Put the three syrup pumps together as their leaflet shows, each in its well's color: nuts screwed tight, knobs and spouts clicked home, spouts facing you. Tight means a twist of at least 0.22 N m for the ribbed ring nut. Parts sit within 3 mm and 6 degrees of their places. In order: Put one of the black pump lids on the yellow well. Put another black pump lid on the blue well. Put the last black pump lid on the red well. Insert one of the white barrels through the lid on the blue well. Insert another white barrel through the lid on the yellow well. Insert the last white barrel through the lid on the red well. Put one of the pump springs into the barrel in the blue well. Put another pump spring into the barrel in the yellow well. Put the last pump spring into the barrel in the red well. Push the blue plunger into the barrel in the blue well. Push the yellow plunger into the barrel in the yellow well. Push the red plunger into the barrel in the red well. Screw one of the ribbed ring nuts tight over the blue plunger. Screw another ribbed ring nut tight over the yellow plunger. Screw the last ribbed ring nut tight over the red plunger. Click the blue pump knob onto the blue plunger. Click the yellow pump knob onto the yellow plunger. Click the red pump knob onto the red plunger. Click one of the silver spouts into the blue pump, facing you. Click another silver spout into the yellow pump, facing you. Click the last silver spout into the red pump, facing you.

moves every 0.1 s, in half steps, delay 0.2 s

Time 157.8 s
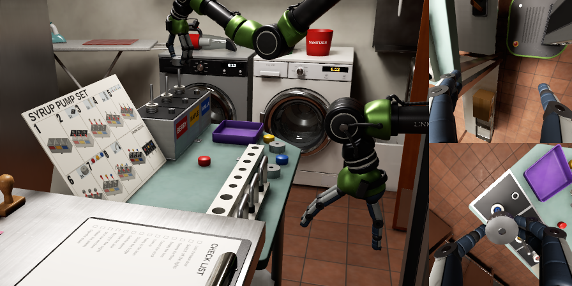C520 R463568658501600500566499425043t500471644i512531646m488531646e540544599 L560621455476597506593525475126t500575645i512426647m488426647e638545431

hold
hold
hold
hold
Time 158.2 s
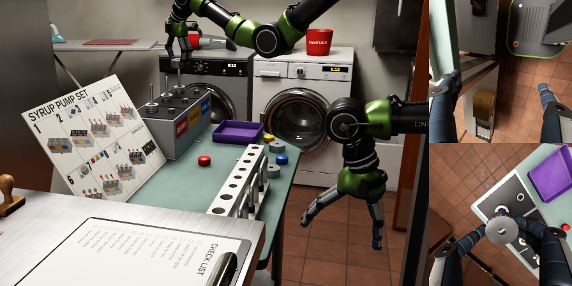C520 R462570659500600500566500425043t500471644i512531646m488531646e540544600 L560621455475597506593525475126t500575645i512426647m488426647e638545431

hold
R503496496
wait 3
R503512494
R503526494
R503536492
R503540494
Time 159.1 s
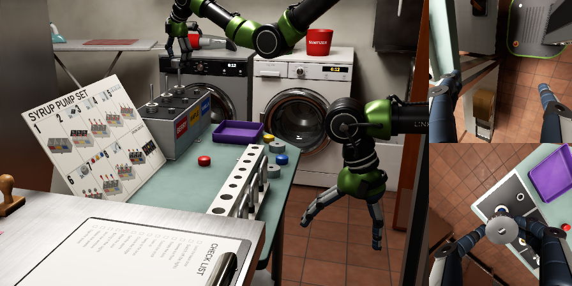C520 R462571659500600500566500425043t500471644i512531646m488531646e540544599 L560621455476597506593525475126t500575645i512426647m488426647e638545431

R503538496
R502538498
R502546498
R502556500
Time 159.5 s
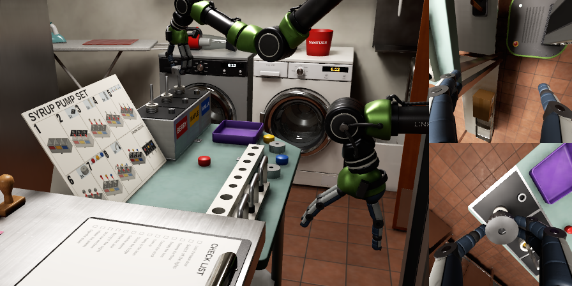C520 R462577659500600500566500425043t500471644i512531646m488531646e542546598 L560621455476597506593525475126t500575645i512426647m488426647e638545431

R502560498
R502554498
R502542498
R502530498
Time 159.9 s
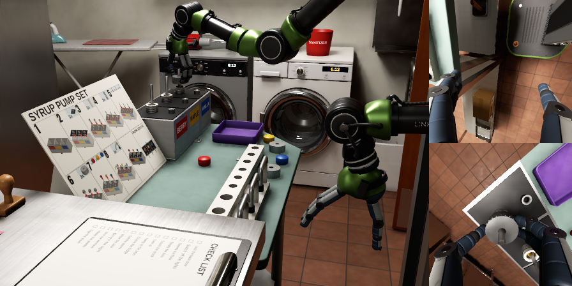C520 R462586659500600500566500425043t500471644i512531646m488531646e543548597 L560621455475597506593525475126t500575645i512426647m488426647e638545431

hold
hold
hold
hold
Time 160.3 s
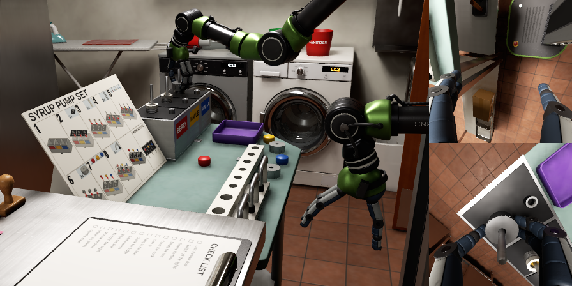C520 R462590659500600500566500425043t500471644i512531646m488531646e544549597 L560621455475597506593525475126t500575645i512426647m488426647e638545431

R502504500498546500500t500519495
R502504500498590500500t500517496i500484496m500483496
R502504500498628500500t500516496i500485496m500484496
R504504499500644498500t500516497i500486497m500485497
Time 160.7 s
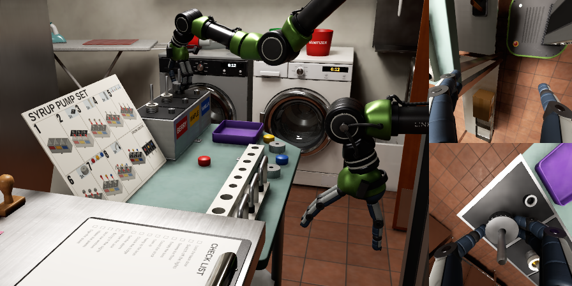C520 R462591659500600500559500419043t500471644i512530646m488531646e544549597 L560621455475597506593525475126t500575645i512426647m488426647e638545431

R504504499502652498500t500515497
R506504501502646498500t500512498i500490498m500489498
R504498501504610499500t500505499i500498500m500498500
R504498501502558498500t500501499i500502500m500502500
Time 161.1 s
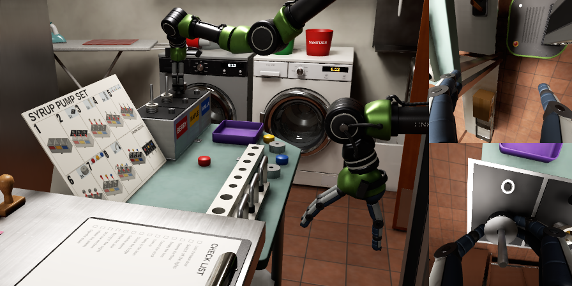C520 R462591659500600498489498401043t500469645i512529646m488529646e536541597 L560621455475597506593525475126t500575645i512426647m488426647e638545431

R502498500502484498500t500499499i500503500m500503500
R502496498500420498500t500498499i500503500m500504500
R502496498500376500500t500498500
R504494499502362500500t500499501i500497500m500497500
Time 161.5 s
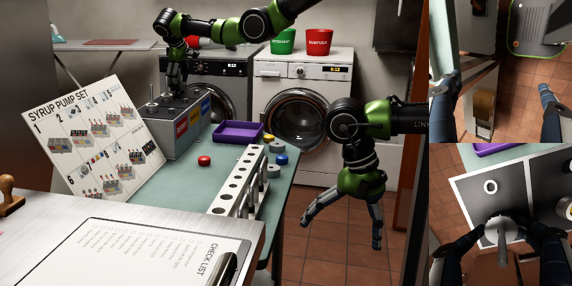C520 R462591659500600500463499407048t500467645i512533646m488532647e530533599 L560621455476597506594525475126t500575645i512426647m488426647e638545431

R502496500504394501500t500517497i500487498m500486497
R502498500504444501500t500535487i500473493m500472492
R502498500502518500500t500545476i500465486m500464486
R502498498500582502500t500538481i500470489m500468488 L500500498
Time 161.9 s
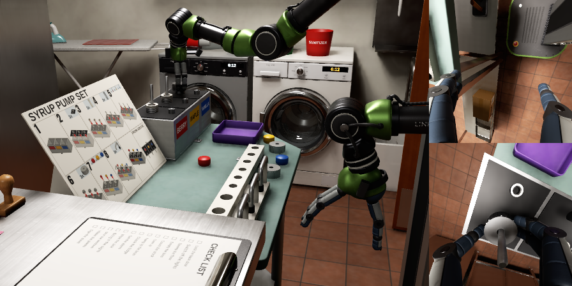C520 R463591659501600500526499403044t500468645i512530646m488530646e539545596 L560621455475597506593525475126t500575645i512426647m488426647e638545431

R503498496500626500500t500534486i500472491m500471491
R503498496502638500500t500524492i500481495m500479495
R502496498504608499500t500508498i500493499m500493499
R502496498504558499500t500499500i500501500m500501500
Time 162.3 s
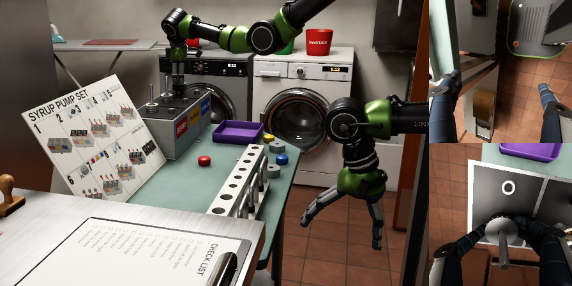C520 R463591659500600498488498401042t500470644i512529646m488531646e536541597 L560621455475597506593525475126t500575645i512426647m488426647e638545431

R502496500502484498500t500499500i500502500m500502500
R500496500502420500500t500498500i500503500m500503500
R500496498500376500500
R502496498502362500500t500498501i500497500m500497500
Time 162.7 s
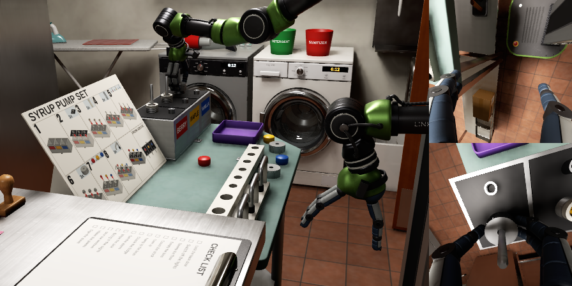C520 R462591659500600499463499407048t500467644i512532646m488533646e530533599 L560621455476597506594525475126t500575645i512426647m488426647e638545431

R502496500504394501500t500517497i500487498m500486498
R502498500504444501500t500535487i500473492m500472492
R502500500502518500500t500545476i500465486m500465486
R502500498500582500500t500539482i500470489m500469489
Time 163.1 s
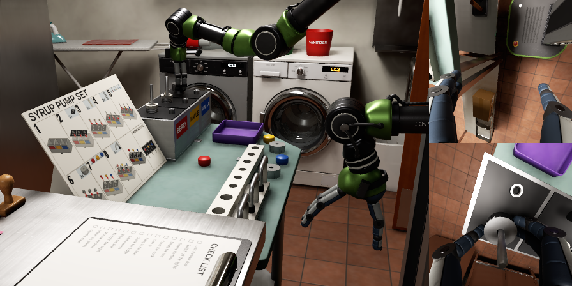C520 R462591659500600499526499404043t500469645i512529646m488530646e539545596 L560621455475597506593525475126t500575645i512426647m488426647e638545431

R503498496500626500500t500534486i500472491m500471491
R505498497502638500500t500524492i500480495m500480495
R505496497504608499500t500509498i500493499m500493499
R504496499504558499500t500499500i500501500m500501500
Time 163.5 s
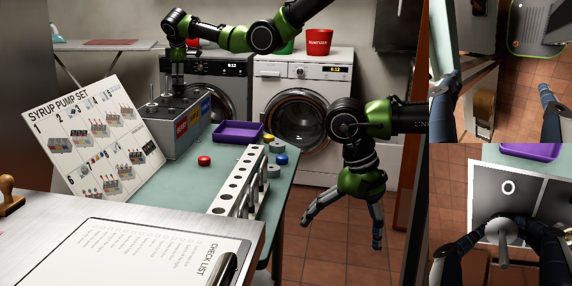C520 R463591659500600498489498401042t500470644i512529646m488530646e536541597 L560621455475597506593525475126t500575645i512426647m488426647e638545431

R502496498504488499500t500498500i500502500m500502500
R502496500502430500500t500498500i500503500m500503500
R502496498500390500500
R502496500500372500500m500501500
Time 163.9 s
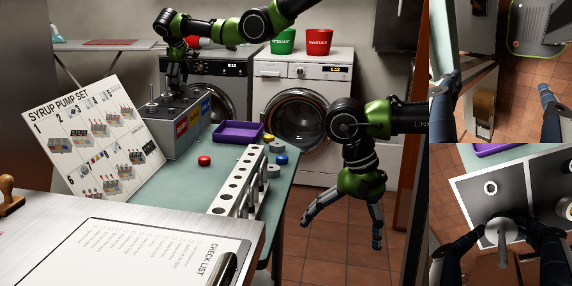C520 R462591659500600500462500407047t500467644i512531646m488532646e530533599 L560621455476597506594525475126t500575645i512426647m488426647e638545431

R500496500502364500500
R500498500504368503500t500498501i500497500m500496500
R500498500504402503500t500505501
R502500500504450503500t500521495i500485497m500485497
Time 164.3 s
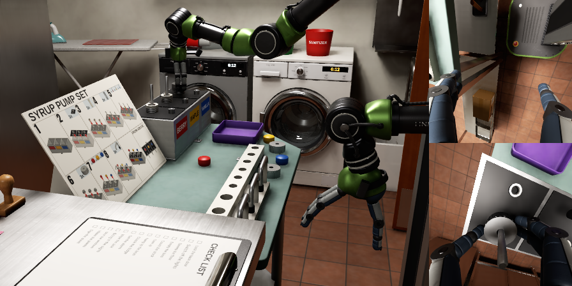C520 R462591659501600499528498404050t500466644i512533646m488533646e538544597 L560621455475597506593525475126t500575645i512426647m488426647e638545431

R502498498502518500500t500537485i500473491m500473491
R504500499500574500500t500540480i500468488m500468488
R502498498500612500500t500534486i500472491m500472491
R503498496500630500500t500529489i500476493m500476493
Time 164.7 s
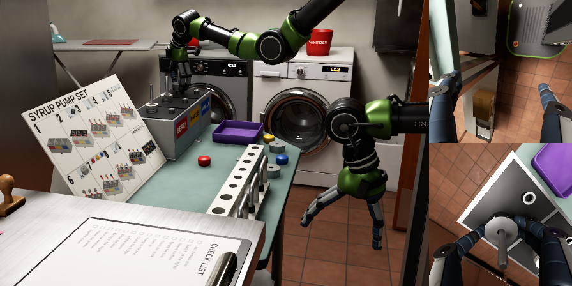C520 R462592659500600500549500413042t500470644i512530646m488530646e543548596 L560621455475597506593525475126t500575645i512426647m488426647e638545431

R503498496502638500500t500526491i500478494m500478494
R504498499504634499500t500519494i500484496m500484496
R504496499504600499500t500507499i500494499m500494499
R504496499504552499500t500499500i500501500m500501500
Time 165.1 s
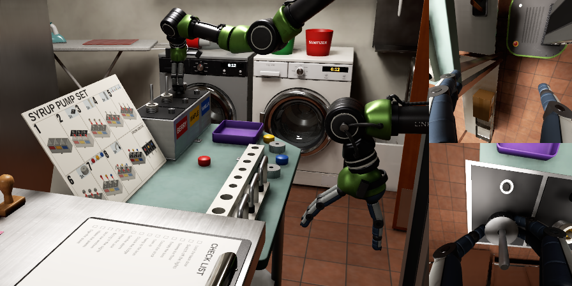C520 R463592659499600498485498401043t500470644i512530646m488530646e535541597 L560621455475597506593525475126t500575645i512426647m488426647e638545431

R502496500502482498500t500499500i500502500m500502500
R500496500500420500500t500498500i500502500m500502500
R500496498500378500500i500502500m500502500
R502496498502358500500i500501500
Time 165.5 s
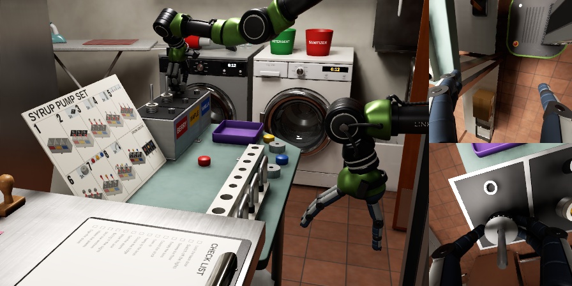C520 R462592659500600500463500407047t500467644i512532646m488532646e530533599 L560621455476597506594525475126t500575645i512426647m488426647e638545431

R502496498502352500500
R502496500504356501500t500499501i500497501m500496501
R500496502504394503500t500511499i500492499m500492499
R500498502504444503500t500528492i500479495m500479495
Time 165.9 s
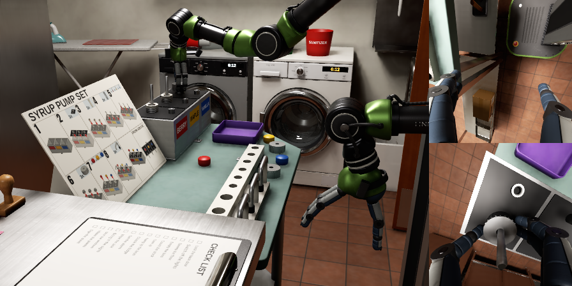C520 R462591658501600499535498406050t500465644i512533646m488533646e539545596 L560621455475597506593525475126t500575645i512426647m488426647e638545431

R502500500502518502500t500540482i500470489m500470489
R504500499500580500500t500534485i500473491m500473491
R504498499500622500500t500531488i500474492m500474492
R504498499500644500500t500527491i500477494m500477494
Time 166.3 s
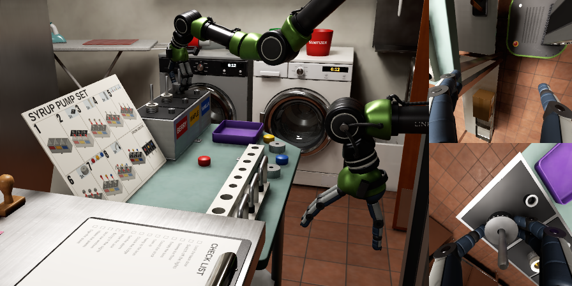C520 R462592659500600500558500418042t500470644i512530646m488530646e543549597 L560621455476597506593525475126t500575645i512426647m488426647e638545431

R505498497502652500500t500525492i500479494m500479494
R504498499504646499500t500518495i500484496m500484496
R504496499505608497500t500506499i500494499m500494499
R504496499505558497500t500499500i500501500m500501500
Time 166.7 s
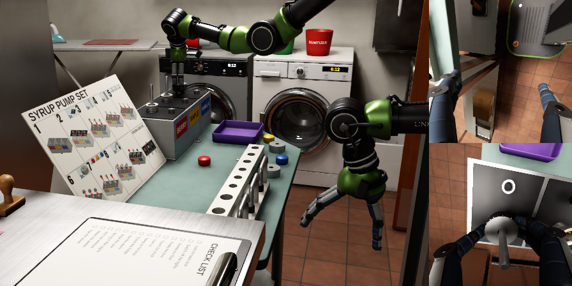C520 R462592659499600498489498401043t500470644i512530646m488530646e536541597 L560621455475597506593525475126t500575645i512426647m488426647e638545431

R502496498502484498500t500499500i500502500m500502500
R502496498500422500500t500498500i500503500m500503500
R502498498500378500500m500502500
R502496498502360500500
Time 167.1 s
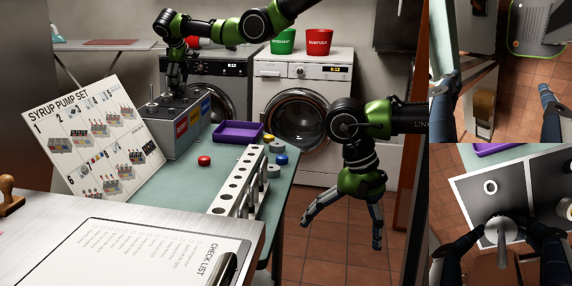C520 R462592659500600500463500407048t500467644i512532646m488532646e530533599 L560621455476597506594525475126t500575645i512426647m488426647e638545431

R502496500502352500500
R500496500504356503500t500499501i500497501m500496501
R500498502504394503500t500505500i500496500m500496500
R502498502504444503500t500521495i500485497m500485497
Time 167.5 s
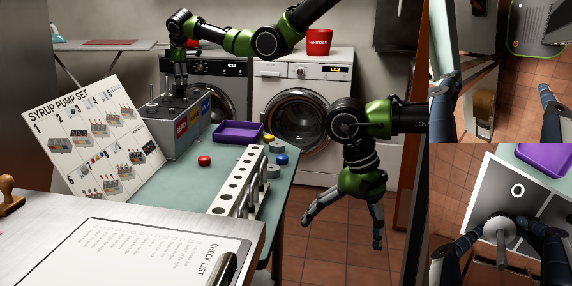C520 R462592658501600499535498406051t500465645i512533646m488533646e539545596 L560621455475597506593525475126t500575645i512426647m488426647e638545431

R502498500502518500500t500538485i500472491m500472491
R504498499500580500500t500532488i500475492m500475492
R504498499500622500500t500528490i500476493m500477493
R504498499502642500500t500524493i500480495m500480495
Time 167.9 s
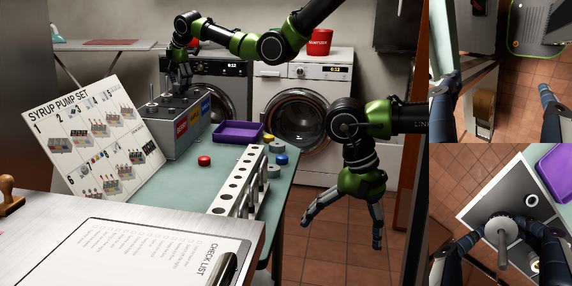C520 R462592659500600500558500418042t500470644i512530646m488529646e543549597 L560621455476597506594525475126t500575645i512426647m488426647e638545431

R504498499502650500500t500521494i500482496m500482496
R504498499504646499500t500519495i500484496m500484496
R506498499504610499500t500518495i500485496m500485496
Rt500517496i500486497m500486497
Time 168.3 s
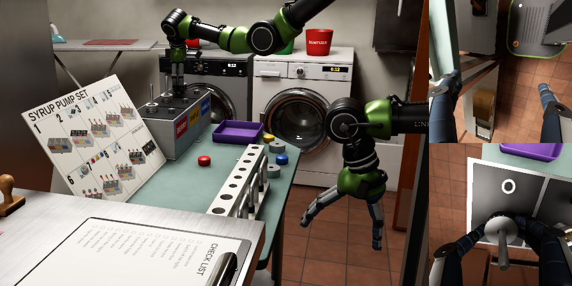C520 R462592659499600498489498401042t500470644i512530646m488529646e536542597 L560621455475597506593525475126t500575645i512426647m488426647e638545431

R504496499502528498500t500516496m500487497
R504496499i500487497
Rt500515496
hold
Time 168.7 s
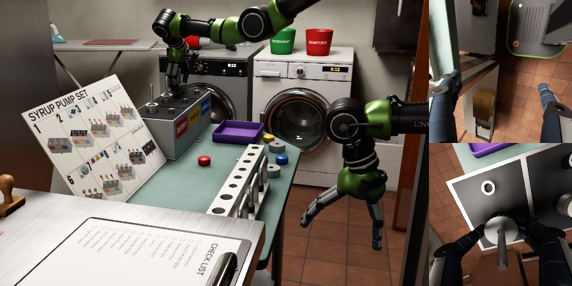C520 R462592659500600500453500412043t500469644i512530646m488530646e529532599 L560621455476597506594525475126t500575645i512426647m488426647e638545431

Rt500511498i500490498m500490498
Rt500504499i500497499m500497499
R504496499500492500500t500499500i500501500m500501500
R502496498500456500500t500498500i500502500m500502500
R502496498500412500500t500497500i500503500m500503500
R500496498500376500500
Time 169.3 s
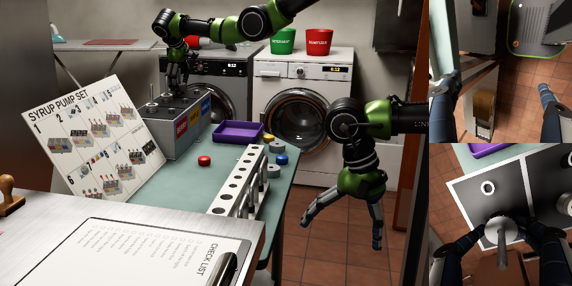C520 R463592659500600500453500412045t500468645i512531646m488531646e529532599 L560621455476597506593525475126t500575645i512426647m488426647e638545431

R502496500500358500500
R500496500502350500500
R500498500504356503500t500499501i500496500m500496500
R500498502504394503500t500505500
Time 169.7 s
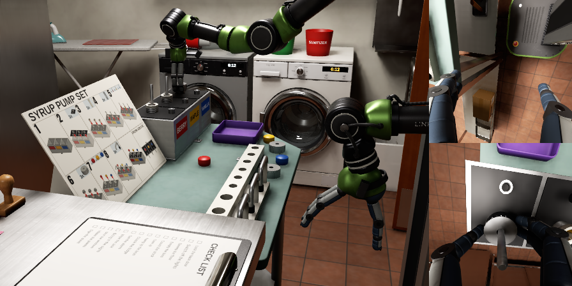C520 R463592659501600498505498400051t500465645i512534646m488534646e537542597 L560621455475597506593525475126t500575645i512426647m488426647e638545431

R502498502504444503500t500521495i500484497m500484497
R502498500502518502500t500538485i500472491m500472491
R504498499500580500500t500534486
R504498499500622500500t500529489i500476493m500475492
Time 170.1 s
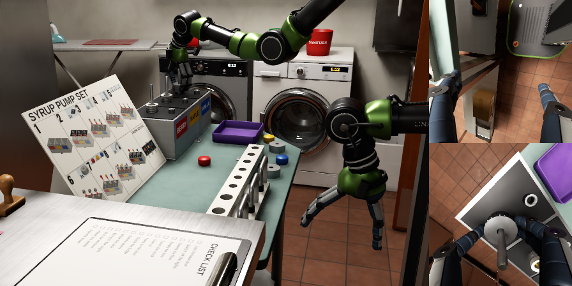C520 R462592659500600500563499422044t500469645i512530646m488530646e543549597 L560621455475597506593525475126t500575645i512426647m488426647e638545431

R504498499502642500500t500525492i500480495m500480495
R504498499502650500500t500522494i500482496m500482496
R504498499504646499500t500516496i500487497m500487497
R504496499504610499500t500505499i500495499m500495499
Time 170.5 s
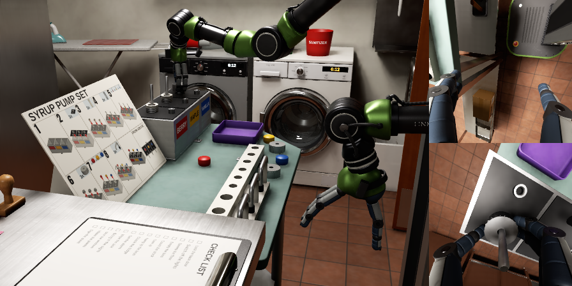C520 R462592659500600498519498402042t500470644i512529646m488529646e539544597 L560621455476597506593525475126t500575645i512426647m488426647e638545431

R504496499505558497500t500499500i500501500m500501500
R504496499502484498500t500498500i500502500m500502500
R502496498500420500500t500497500i500503500m500503500
R502496498500378500500
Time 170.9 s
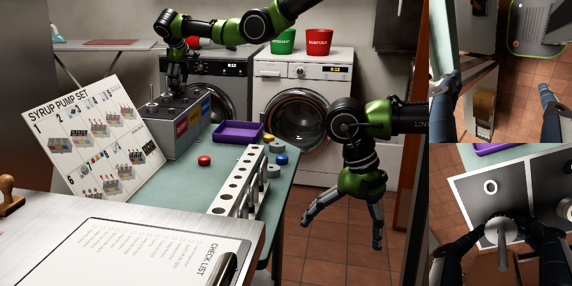C520 R463592659500600500457500410045t500468644i512531646m488531646e530533599 L560621455476597506593525475126t500575645i512426647m488426647e638545431

R502496500500358500500
R502496500502352500500
R500496500504356503500t500503501i500496500m500496500
R500496502504394503500t500505500
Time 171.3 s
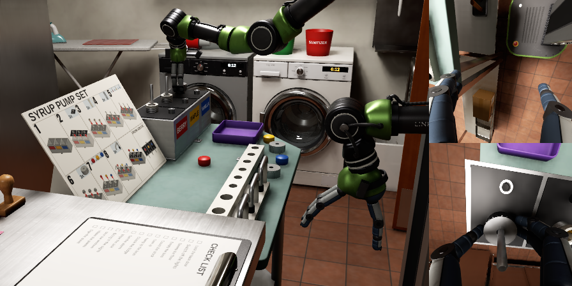C520 R463592659500600498506498400050t500465644i512533646m488533646e537543597 L560621455475597506593525475126t500575645i512426647m488426647e638545431

R500498502504444503500t500521495i500485497m500484497
R502500500502518500500t500535486i500474492m500474492
R502500498500580500500t500534486i500472491m500473491
R504498499500622500500t500531488i500474492
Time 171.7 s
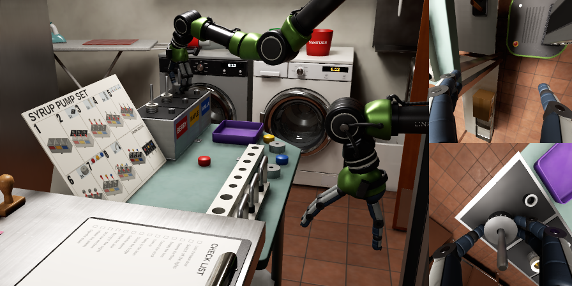C520 R462592659500600500563499422044t500469645i512530646m488530646e543549597 L560621455475597506593525475126t500575645i512426647m488426647e638545431

R504498499502644500500t500526491i500477493m500477493
R504498499502652500500t500523493i500480495m500480495
R504498499504646499500t500517496i500486497m500486497
R504496499504610499500t500506499i500495499m500495499
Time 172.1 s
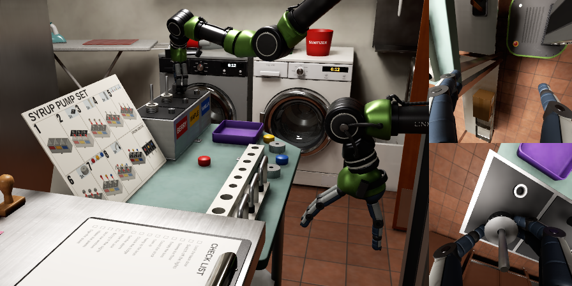C520 R462592659500600498519498402042t500470644i512529646m488529646e538544597 L560621455475597506593525475126t500575645i512426647m488426647e638545431

R504496499505558497500t500499500i500501500m500501500
R504496499502484498500t500498500i500502500m500502500
R502496498500420500500t500497500i500503500m500503500
R502496498500378500500
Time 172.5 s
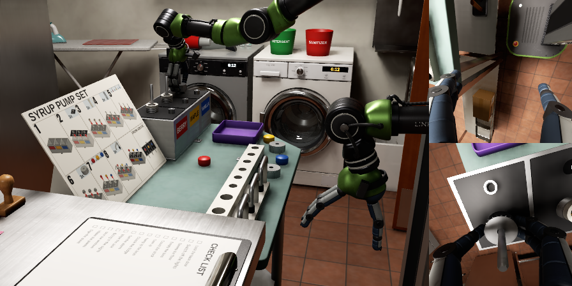C520 R463592659500600500457499410045t500468644i512531646m488531646e530533599 L560621455475597506593525475126t500575645i512426647m488426647e638545431

R502496500502358500500
R502496500502352500500
R500496500504356503500t500503501i500496500m500496500
R500496502504394503500t500505500
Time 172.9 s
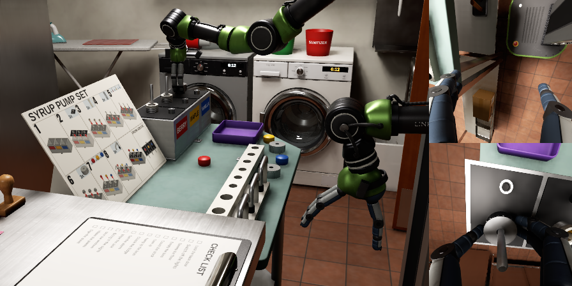C520 R463592659500600498506498400051t500465645i512533646m488533646e537543597 L560621455475597506593525475126t500575645i512426647m488426647e638545431

R500498502504446503500t500521495i500485497m500484497
R502500500502518500500t500535486i500474492m500474492
R504500499500580500500t500534485i500472491m500473491
R504498499500622500500t500531488i500473492
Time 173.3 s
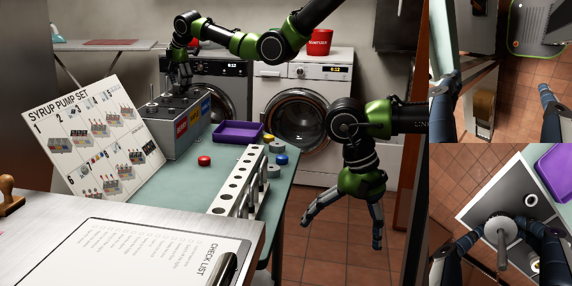C520 R462592659500600500563500422045t500468645i512531646m488530646e543549597 L560621455475597506593525475126t500575645i512426647m488426647e638545431

R504498499502642500500t500527490i500476493m500476493
R504498499502650500500t500525492i500478494m500479494
R504498499504646499500t500518495i500484496m500484496
R504496499504610499500t500506499i500495499m500495499
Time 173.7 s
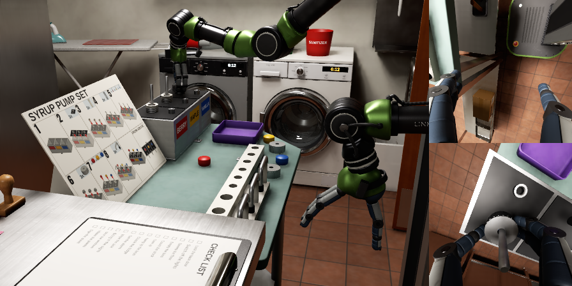C520 R462592659500600498519498402043t500470644i512530646m488530646e538544597 L560621455476597506593525475126t500575645i512426647m488426647e638545431

R504496499504558499500t500499500i500501500m500501500
R504496499502484498500t500499500i500502500m500502500
R502496498500420498500t500498500i500503500m500503500
R502496498500378500500i500502500
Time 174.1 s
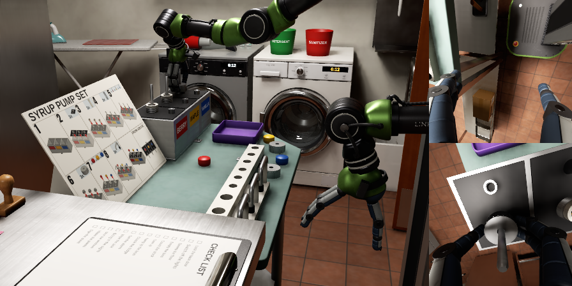C520 R462592659499600500457500410046t500468644i512531646m488531646e530533599 L560621455476597506593525475126t500575645i512426647m488426647e638545431

R502496500502358500500
R502496500502352502500
R500496500504356503500t500499501i500496500m500496500
R500496502504394503500t500505500
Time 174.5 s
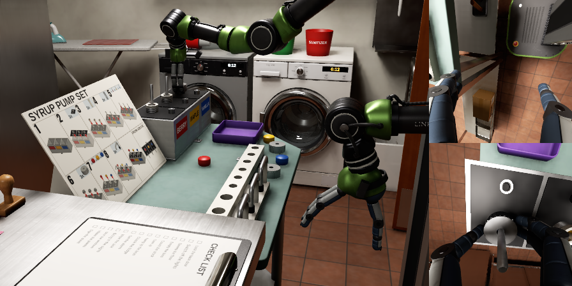C520 R463592659500600498506498400050t500466644i512534646m488533646e537543597 L560621455475597506593525475126t500575645i512426647m488426647e638545431

R500498502504444503500t500521495i500485497m500485497
R502500500502518500500t500537485i500473491m500472491
R504500499500580500500t500536484i500471490m500471490
R504498499500622500500t500532487i500473492m500472491
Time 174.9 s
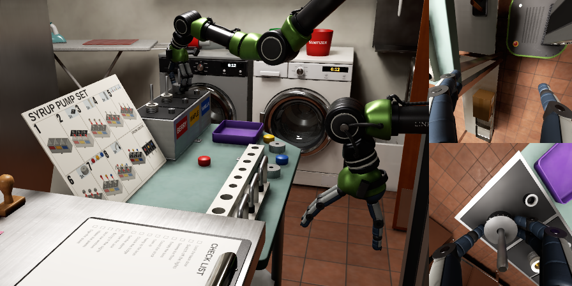C520 R462592659500600500563500422045t500468645i512531646m488530646e543549597 L560621455475597506593525475126t500575645i512426647m488426647e638545431

R504498499502644500500t500529490i500475493m500475493
R504498499502652498500t500527491i500478494m500477494
R504498499504646499500t500520494i500484496m500483496
R504496499504610499500t500507499i500494499m500494499
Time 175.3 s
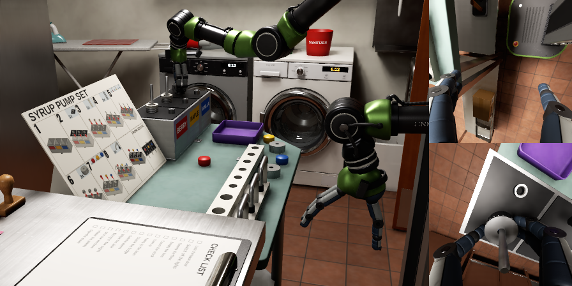C520 R462592659500600498519498402042t500470644i512530646m488530646e539544597 L560621455476597506593525475126t500575645i512426647m488426647e638545431

R504496499504558499500t500499500i500501500m500501500
R504496499502484498500t500498500i500502500m500502500
R502496498500422498500t500498500i500502500m500502500
R502496498500378500500
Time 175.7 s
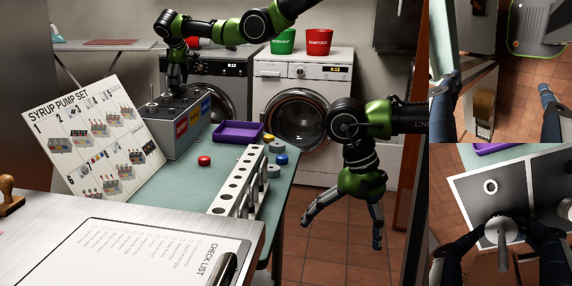C520 R462592659499600500457499410045t500468644i512531646m488531646e530533599 L560621455476597506593525475126t500575645i512426647m488426647e638545431

R502496498502358500500i500501500m500501500
R502496500502352502500
R500496500504356503500t500499501i500497501m500497501
R500496502504394503500t500511499i500492499m500491499
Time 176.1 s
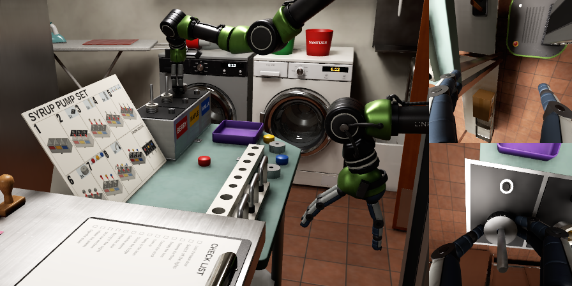C520 R462592659500600498506498400049t500466644i512533646m488533646e537543597 L560621455475597506593525475126t500575645i512426647m488426647e638545431

R500498502504444503500t500529491i500479495m500479494
R502500500502518500500t500537484i500472490m500472490
R504500499500580500500t500530488i500475492m500476492
R504498499500622500500t500526491i500477494m500477494
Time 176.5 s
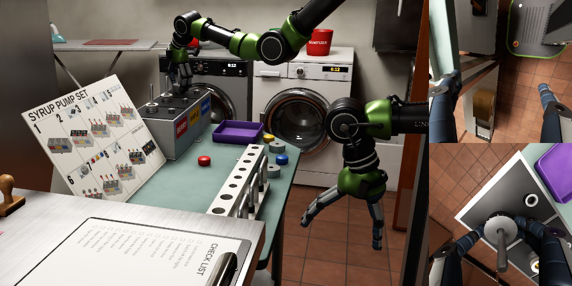C520 R462592659500600500563500422043t500469645i512530646m488529646e544549597 L560621455475597506593525475126t500575645i512426647m488426647e638545431

R504498499502644500500t500523493i500480495m500480495
R504498499502652498500t500521494i500482496m500482495
R506498499504646499500t500520495i500483496m500483496
R506498499504608499500t500518495i500484496m500484496
